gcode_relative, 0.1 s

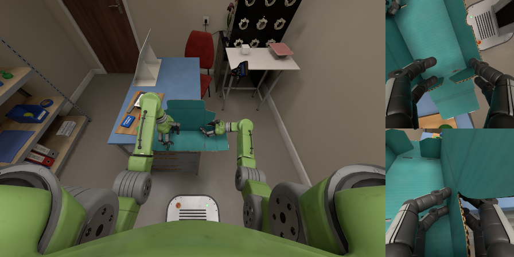R 547 -59 869, 19 90 -39, 98 -14 16, 0, tips 18 -3 141, 18 9 144, -18 5 143, -18 -8 143. L 446 113 945, -7 -22 -97, -92 38 -2, 52, tips 18 38 147, 18 -30 146, -18 -29 146, -18 54 147. Base. Head 0 57. Camera 99 1 1565, 54 0 -84, 0 -100 0

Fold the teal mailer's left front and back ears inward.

T2 G91 G1 X1.5 Y1.8 Z0.6 A0.6 B-0.5 C-3.7 S37.0
T2 M100 (thumb) 0.0 -3.8 0.0
T2 M100 (middle) 0.0 1.8 0.1
